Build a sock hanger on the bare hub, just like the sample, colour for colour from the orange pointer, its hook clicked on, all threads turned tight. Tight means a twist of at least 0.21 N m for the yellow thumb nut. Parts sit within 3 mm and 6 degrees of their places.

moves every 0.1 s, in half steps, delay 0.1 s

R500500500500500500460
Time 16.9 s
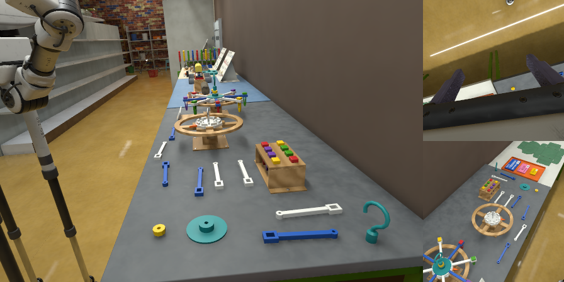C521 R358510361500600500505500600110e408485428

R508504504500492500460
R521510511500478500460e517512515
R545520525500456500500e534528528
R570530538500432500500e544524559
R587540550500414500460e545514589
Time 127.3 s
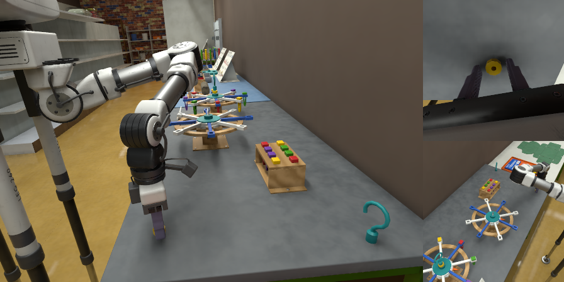C521 R463603370500600500529500404044e478518455

hold
R500500500500500500460
R500500500500500500460
R500500500500500500460
hold
R500500500500500500470
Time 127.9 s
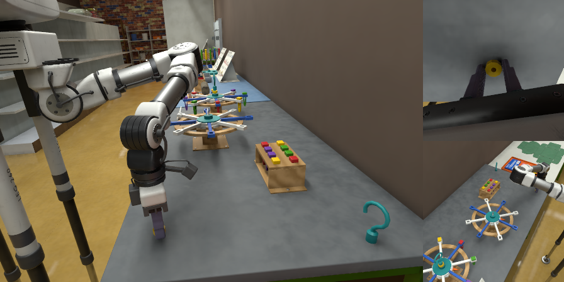C521 R463604370500600500529500404027e479519455

hold
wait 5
R501490504
R503480511500496500500
R508466534500484500500
R514456559500472500500
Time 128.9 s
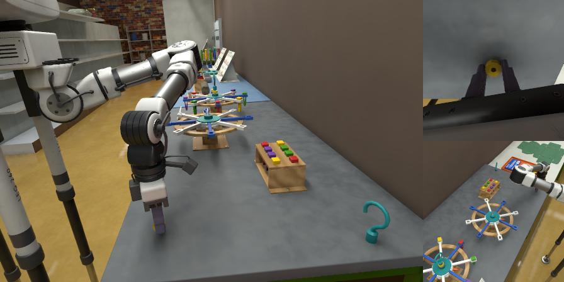C521 R463601372500600500531500405027e478518457

R519450589500458500500
R525450608500450500500
R533454616500444500500
R536456618499444502500e410500611
R534458619501444503500e410522605
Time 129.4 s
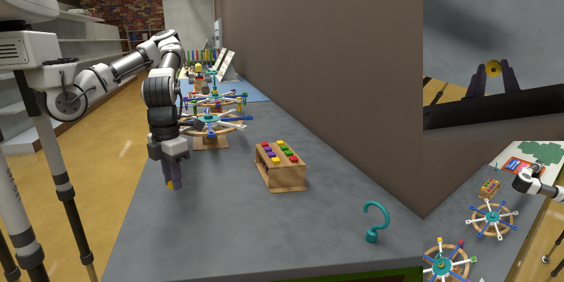C521 R470588397501600500568499426027e462509482

R529460621502444501500e402512592
R522462623502444501500
R515464625500444500500
R513466625500442500500
R513466625502442501500
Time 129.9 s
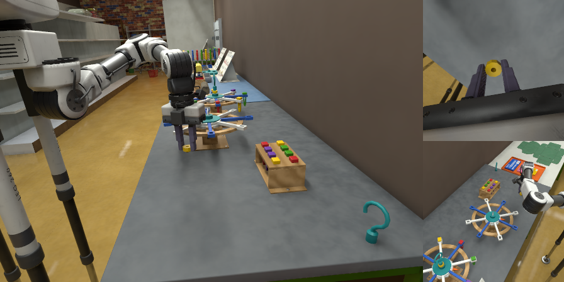C521 R476578429500600499595499469027e434510505

R516466623502442501500
R519466625500442500500e413492519
R522466623500442500500e429494512
R522466623500444500500
R523466621502444501500
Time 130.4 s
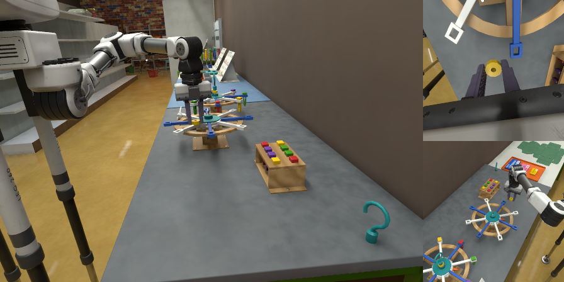C521 R482569462500600499597500522027e409507513

R523468621502442501500
R524472622500442500500
R524478618500444500500
R519494601502452501500
R514512577502464501500e501510504
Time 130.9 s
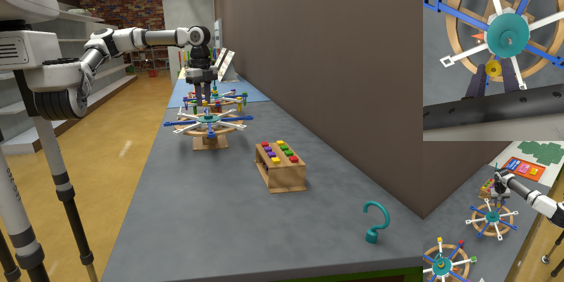C521 R488562493500600499573501568027e400503513

R511522544503480499500
R506522519501492498500
R503512503500498500500
R500504500
hold
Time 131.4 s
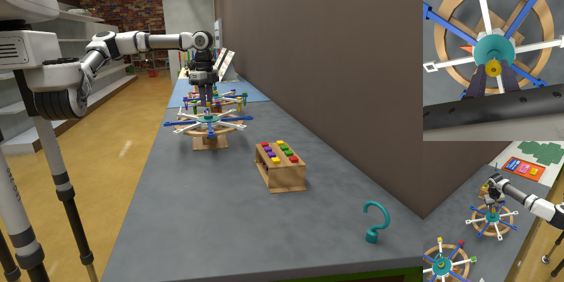C521 R490566501500600500564500577027e401506513

hold
R500502500
hold
R503504499
R503504499
R502506501
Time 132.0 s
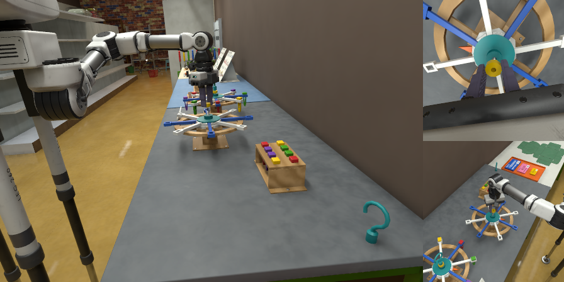C521 R490566502500600500564500577027e401506513

R500506500
R500508500503500499500
R500510500
R500512500500500500500
R500512500
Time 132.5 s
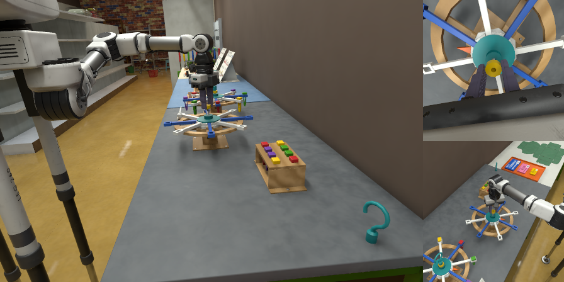C521 R490568502500600501564499577027e401506514

R500512500
R500510500
R500510500
R500512500
R500512500
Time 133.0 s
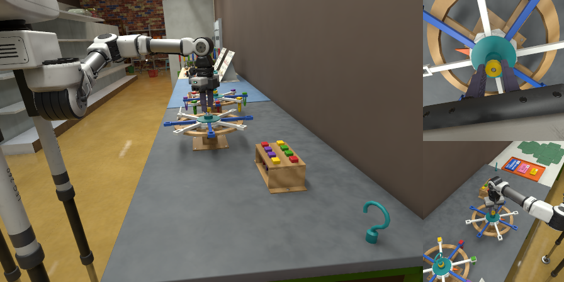C521 R490571502500600500564500577027e401508514

R500510500
R500510500
R500510500
R500500500
hold
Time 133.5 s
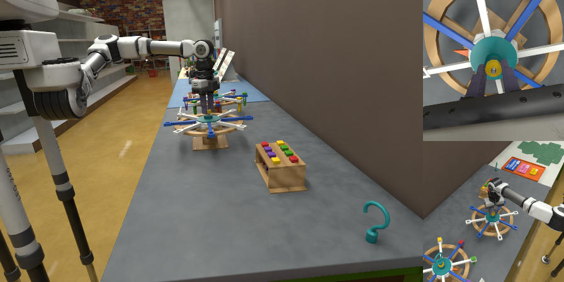C521 R490573502500600500564500577027e402508514

hold
hold
hold
hold
R500500500500536500500
R500500500500574500500
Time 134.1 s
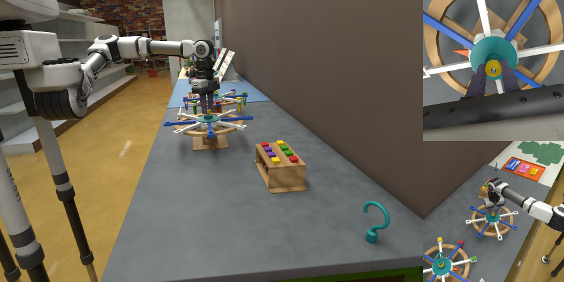C521 R490573501500600500566500575027e401508514

R499500502500600500500
R499500502500612500500
R499500502499618502500
R500500500501618503500e506532508
R498502499502618501500
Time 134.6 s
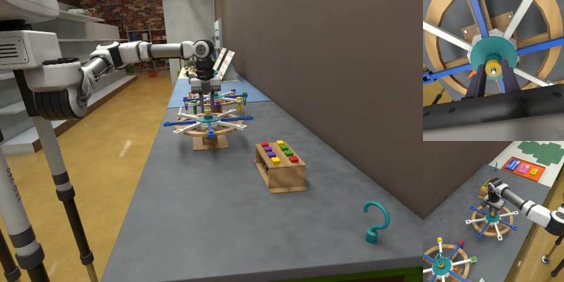C521 R491573502500600500599500489027e401514516

R498502499499620502500
R497502501499620502500
R497502501499620502500
R497502501501618503500
R497502501501618503500
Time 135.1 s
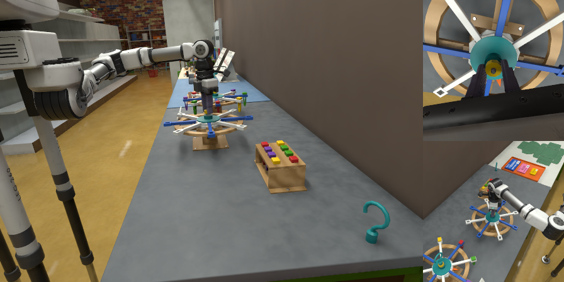C521 R491573501501600500537499407027e402521518

R497502501501620503500
R497502501501620503500e503522503
R497502501501620503500
R497502501501620503500
R497502501501618503500
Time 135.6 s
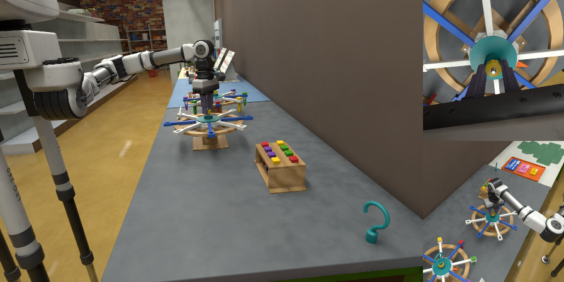C521 R491573501500600500434500425027e403526518

R497502501501618503500
R497502501501620503500e496486499
R497502501499620502500
R497502501499620502500
R497502501501620503500
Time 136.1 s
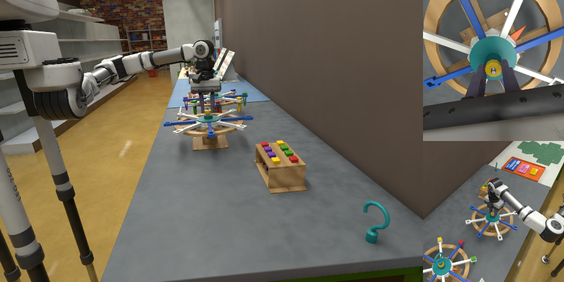C521 R491573501500600500403500523027e403527519

R497502501501620503500
R497502501501616503500
R497502501501606503500
R497502501501590503500
R497502501501556503500
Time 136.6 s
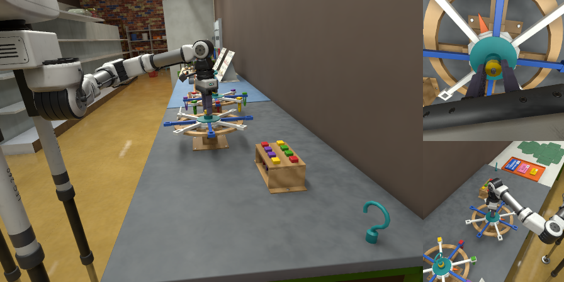C521 R491573501501600500469500595027e403530519

hold
hold
hold
R500500500500500500500
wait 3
R500500500500500500510
R500500500500500500509
hold
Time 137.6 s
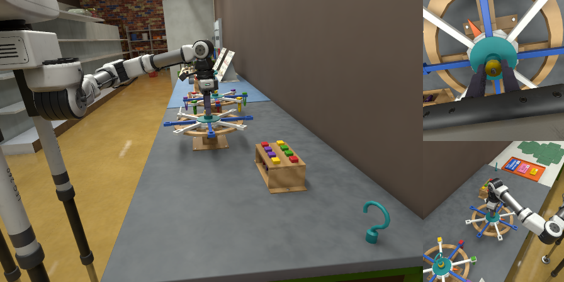C521 R491573501501600500486500599027e403531519

hold
R500500500502486501500
R500502500502452501500e496482499
R498502499500420500500e493458496
R497500501500396500500
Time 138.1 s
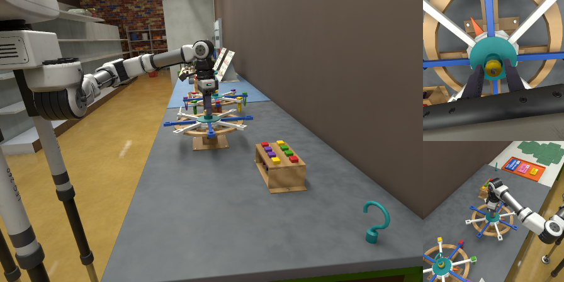C521 R491573501500600501471499596036e403529519

R499498502500384500500
R502500501501382498500
R503500499501382498500
R501500498501380498500
R500500500501380498500
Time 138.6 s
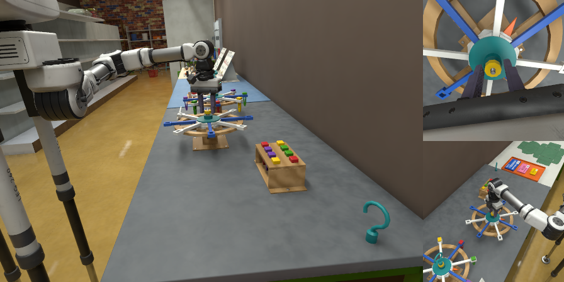C521 R490573502500600501403500526036e402521518

R500500500498380499500e496470494
R500498500498380499500e499480496
R500498500501380498500
R500500500501382498500
R500500500501382498500
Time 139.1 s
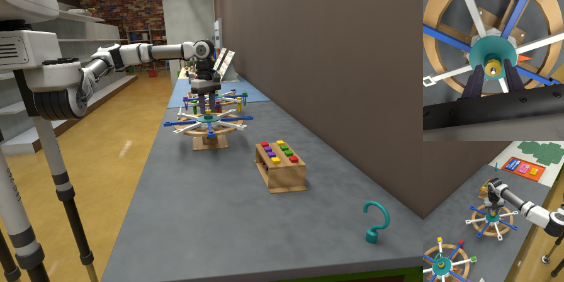C521 R491573502500600500433500426036e402516516

R500500500500380500500
R501500498500380500500
R500500500501380498500
R500500500501380498500e497490497
R500500500501380498500e499512504
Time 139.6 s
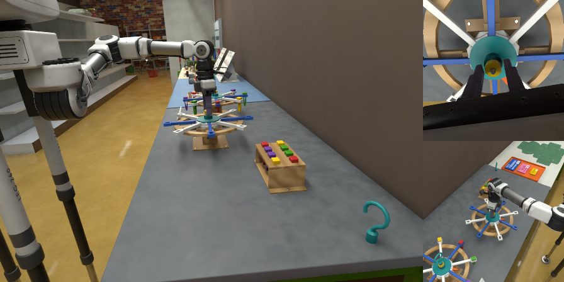C521 R490573501500600500535500406036e402508514

R500500500500382500500e500516506
R500500500500382500500
R500500500501380498500e500498500
R500500500501380498500e500502500
R500500500501380498500e499496497
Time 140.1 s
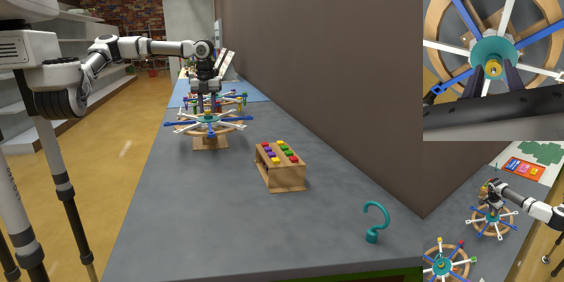C521 R490573501500600500599500488036e402509515

R500500500500384500500e499506502
R500500500500396500500
R502500501500420500464
R500498500500456500500
hold
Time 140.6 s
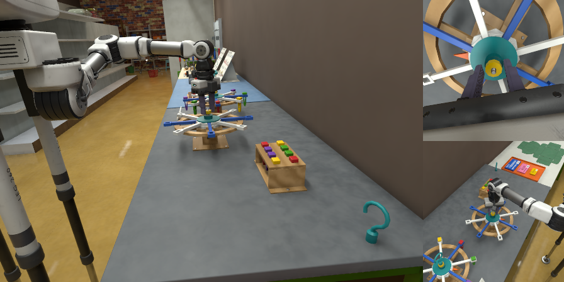C521 R491573502500600501567500574036e402508514

hold
hold
hold
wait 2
R500502500500536500500
R500502500500576500500e499528510
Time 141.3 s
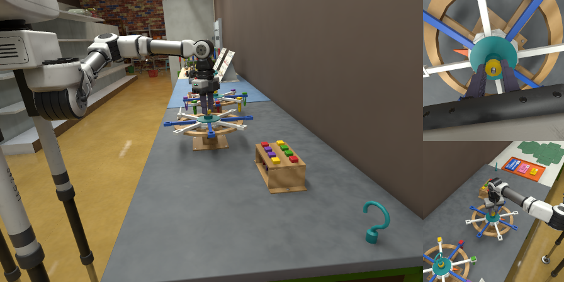C521 R491573502500600500562500578027e402507514

R500502500500602500500
R499502502499614502500
R499502502499618502500
R499502502499620502500
R497502501499620502500
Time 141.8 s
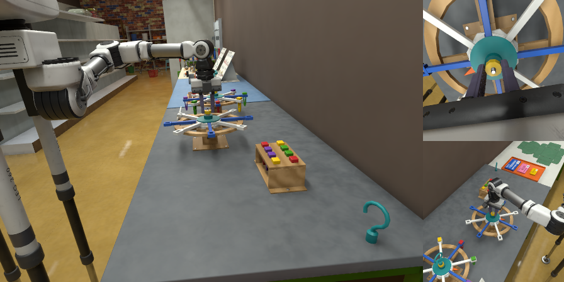C521 R491573501500600500600500501027e402514516

R497502501499620502500e502532507
R497502501499620502500
R497502501501620503500
R499502502501620503500
R497502501501620503500
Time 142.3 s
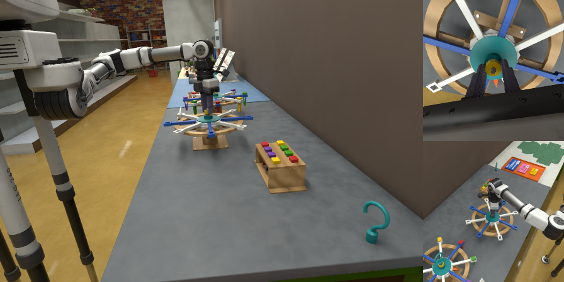C521 R491573501501600500547500412027e402521518

R497502501501620503500
R497502501501620503500
R497504501501620503500
R497504501501620503500e508526503
R497504501501620503500
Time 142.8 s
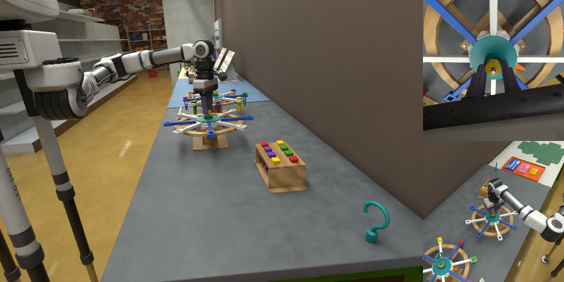C521 R491573501500600500444500417027e403525518

R497504501499620502500
R497504501499620502500e496486499
R497504501501620503500
R497504501501620503500
R497504501499620502500
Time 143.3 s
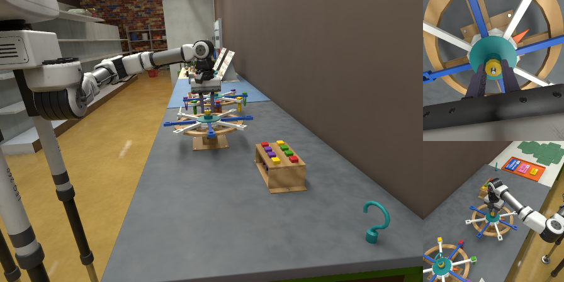C521 R491573502500600500401500512027e403527519

R497504501499620502500
R497504501501618503500
R497504501501608503500
R497504501501592503500
R497504501501556503500
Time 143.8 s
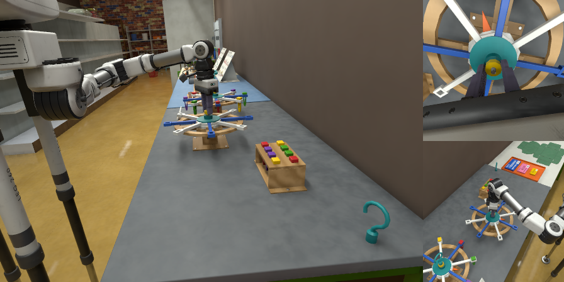C521 R491573501501600500462500592027e403530519

hold
hold
hold
R500500500500500500500
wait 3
R500500500500500500510
R500500500500500500509
hold
hold
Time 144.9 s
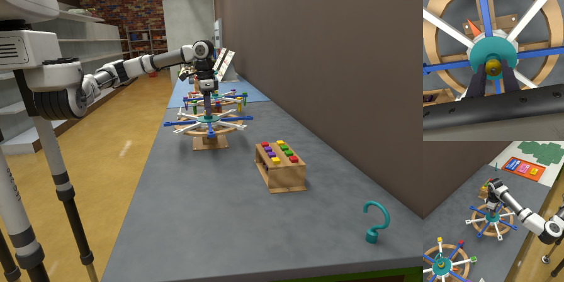C521 R491573501501600500486500599027e403531519

hold
hold
R500500500502486501500
R497502501501452503500
R497502501500418500500
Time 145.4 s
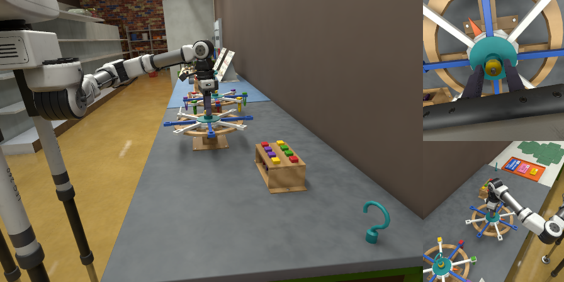C521 R491573501500600501478499598036e404531519

R499502502500396500500
R500500500500386500500
R500500500500382500500
R500500500501380498500
R500500500501380498500
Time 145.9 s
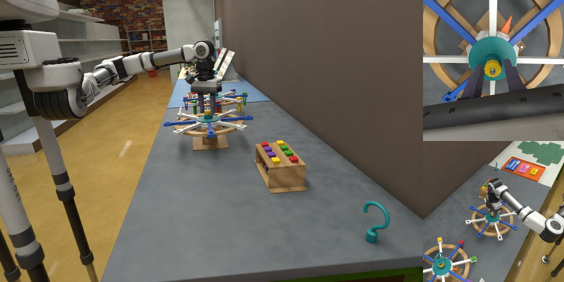C521 R490573502499600500407499536036e403527519

R500500500501380498500
R500500500500380500500
R501500498500380500500
R501498498501380498500
R500500500501380498500
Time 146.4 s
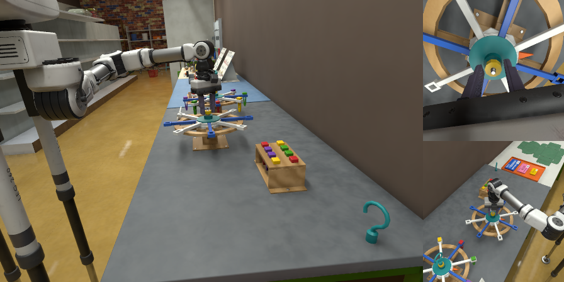C521 R491573501499600500425500433036e403522518

R500500500501380498500
R500500500500382500500
R500500500501382498500
R500500500501380498500
R500498500501380498500
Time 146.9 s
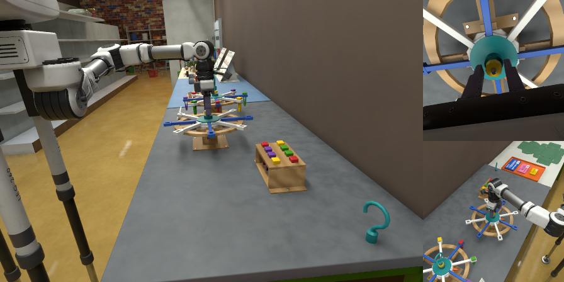C521 R490574502500600500524500403036e402516517

R500500500500380500500
R500500500501380498500
R500500500501380498500
R500498500501382498500e499490497
R502500501501382498500e501508503
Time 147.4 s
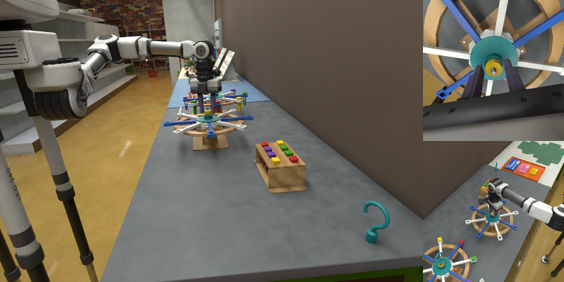C521 R490573502500600501597500477036e401508514

R500502500498380499500
R500500500498384499500e501496498
R500498500500396500500e499506502
R500500500500418500464
R500500500500456500500
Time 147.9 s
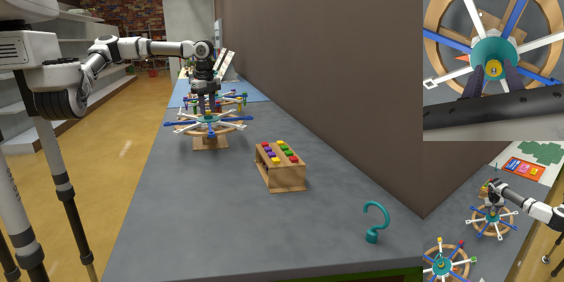C521 R490573502500600500571500570036e401509515

hold
hold
hold
hold
hold
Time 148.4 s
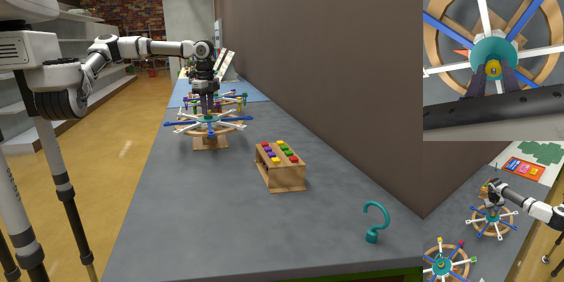C521 R490573502500600500562500578027e401508514

hold
R500502500500536500500
R500502500500574500500
R500502500500602500500e499530510
R500502500500614500500
R500502500500620500500
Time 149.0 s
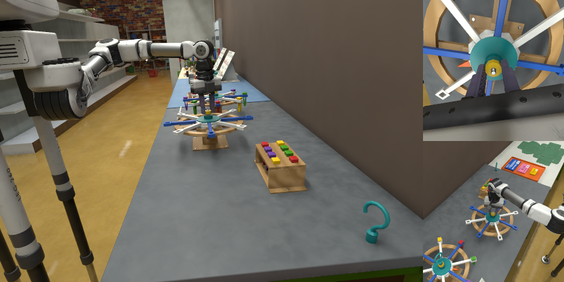C521 R491573501500600500594500533027e401512515

R500502500500620500500
R500502500499620502500
R497502501501620503500e502530507
R497502501500620500500
R497502501499620502500
